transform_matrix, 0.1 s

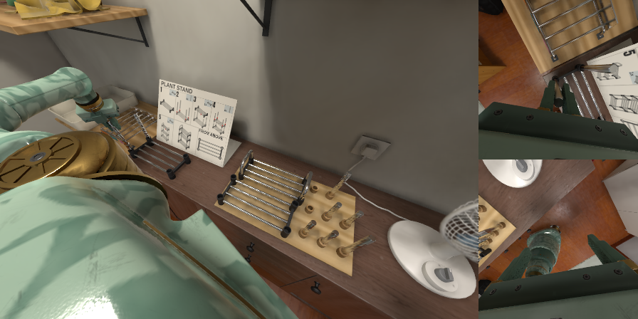R 341 -334 1052, 0 0 -100, -18 -98 0, 110. L 124 800 974, 11 25 -96, 92 -39 1, 15. Base. Head 46 49. Camera 117 56 1381, 46 47 -75, 72 -70 0
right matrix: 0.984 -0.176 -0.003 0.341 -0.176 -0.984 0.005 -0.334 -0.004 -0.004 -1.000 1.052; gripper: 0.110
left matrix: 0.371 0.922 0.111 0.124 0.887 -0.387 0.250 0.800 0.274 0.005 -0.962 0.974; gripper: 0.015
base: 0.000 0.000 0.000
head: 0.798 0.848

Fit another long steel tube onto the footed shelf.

right matrix: 0.984 -0.176 -0.003 0.342 -0.176 -0.984 0.005 -0.334 -0.004 -0.004 -1.000 1.052
left matrix: 0.372 0.922 0.111 0.123 0.887 -0.388 0.251 0.800 0.275 0.005 -0.962 0.963; gripper: 0.000
